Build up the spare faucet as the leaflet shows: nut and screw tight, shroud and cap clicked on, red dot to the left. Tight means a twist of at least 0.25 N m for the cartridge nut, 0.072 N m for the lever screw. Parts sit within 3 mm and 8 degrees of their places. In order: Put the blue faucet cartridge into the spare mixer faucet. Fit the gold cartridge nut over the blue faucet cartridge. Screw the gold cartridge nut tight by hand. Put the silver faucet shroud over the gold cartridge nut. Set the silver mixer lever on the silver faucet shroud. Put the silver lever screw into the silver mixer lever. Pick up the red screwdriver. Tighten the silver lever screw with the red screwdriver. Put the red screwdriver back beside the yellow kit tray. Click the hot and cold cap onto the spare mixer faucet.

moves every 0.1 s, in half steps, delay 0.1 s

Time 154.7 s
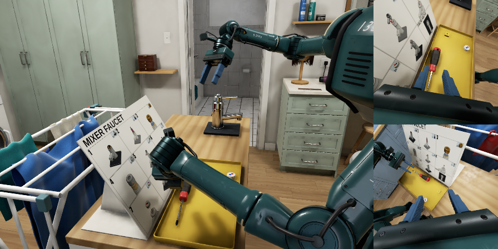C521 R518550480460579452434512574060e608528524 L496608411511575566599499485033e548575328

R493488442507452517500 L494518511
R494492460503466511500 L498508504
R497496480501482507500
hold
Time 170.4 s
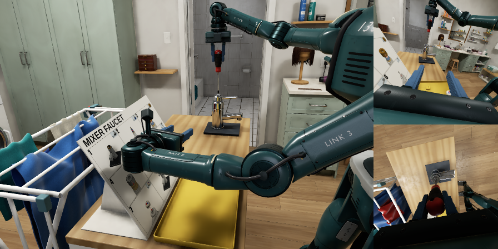C521 R537542560500600500600500499033e595514521 L497576434548505587587500451056e538563353

R502498501499392502500
R502500501499394502500
R500500500499394502500
R498498499499392502500
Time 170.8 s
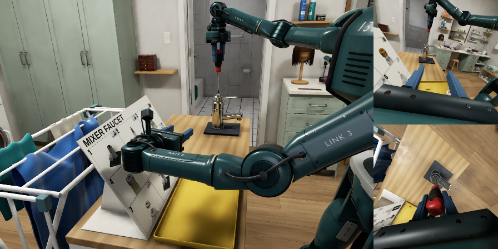C521 R537542560500600500561500579033e596513521 L497576434548505587587500451056e538563353

R498498499500392500500
R500500500500394500500
R500500500499392502500
R500500500499392502500
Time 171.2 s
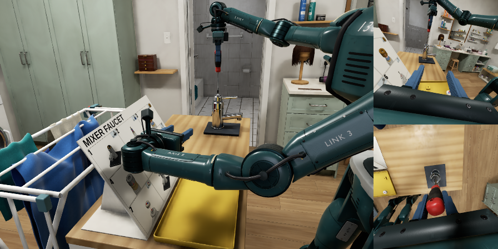C521 R537542560500600500493500600033e596512522 L497576434548505587587500451056e538563353

R500500500500392500500
R500498500500392500500
R500498500497394501500
R500500500497398501500
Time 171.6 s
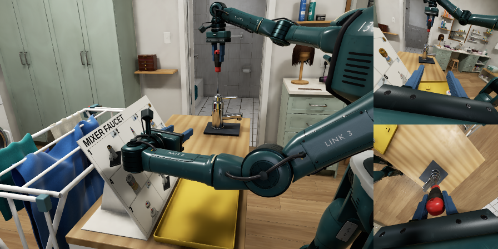C521 R537542560500600500422500562033e596511522 L497576434548505587587500451056e538563353

R500500500500422500500
R500500500500452500500
R500506500500476500500
R500512500
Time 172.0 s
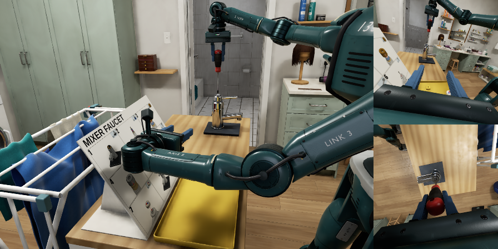C521 R537542560500600500401500515033e596511522 L497576434548505587587500451056e538563353

R500510500
hold
hold
hold
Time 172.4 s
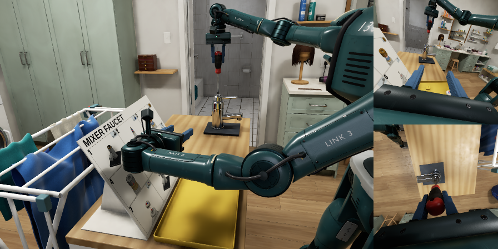C521 R537544560501600500401501515033e597512522 L497576434548505587587500451056e538563353

hold
R500502500502510501500
R500506500502524501500
R499506502502548501500
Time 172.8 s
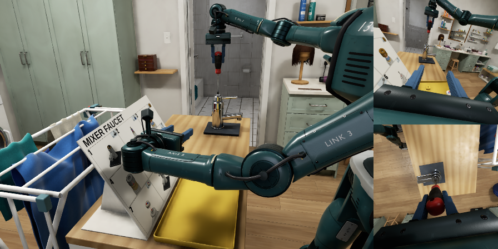C521 R537544560500600500404500528033e597512522 L497575434548505587587500451056e538563353

R499506502500574500500
R499508502500592500500
R499508502502604501500
R499508502502608501500
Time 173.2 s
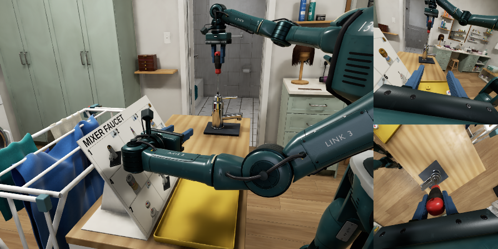C521 R537544559500600500438500578033e597513522 L497575434548505587587500451056e538563353

R498508504500608500500
R498508504501608498500
R498508504503608499500
R499508502503608499500
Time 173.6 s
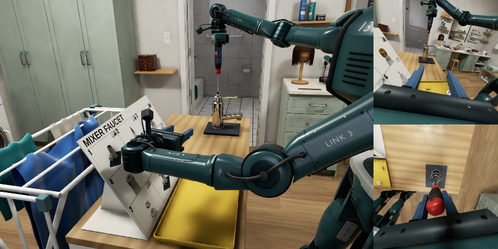C521 R537544559500600500515500599033e596513522 L497576434548505587587500451056e538563353

R500508504503610499500
R500508504503608499500
R500508504503608499500
R501508503503608499500
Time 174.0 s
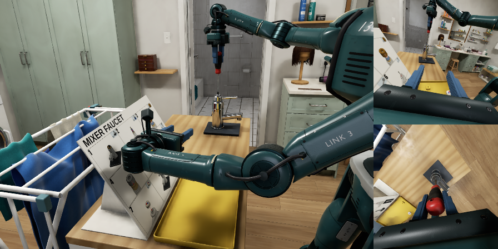C521 R537544560500600500583500556033e596514522 L497576434548505587587500451056e538563353

R501508503503608499500
R500508504501610498500
R500508504501610498500
R499508502502608496500
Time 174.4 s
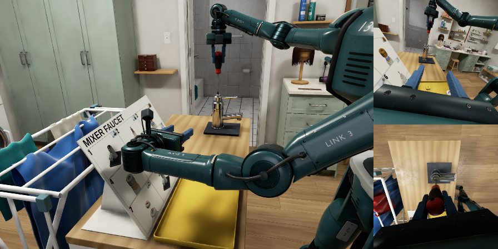C521 R537544560499600500594501467033e596515522 L497576434548505587587500451056e538563353

R499508502502608496500
R501508503501610498500
R501508503501610498500
R501508503501608498500
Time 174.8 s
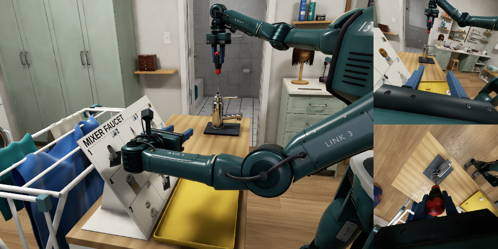C521 R537544560499600500549500413033e595516521 L497575434548505587587500451056e538563353

R501508503501602498500
R501508503501578498500
R500508500501550498500
R500508500501526498500
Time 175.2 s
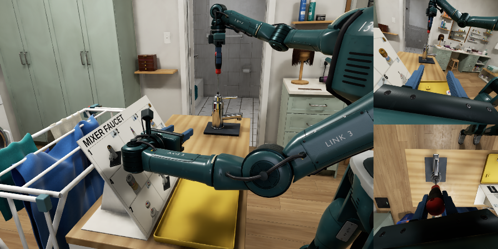C521 R537544560500600501492501400033e595517521 L497575434548505587587500451056e538563353

R501508503
hold
hold
R501498503
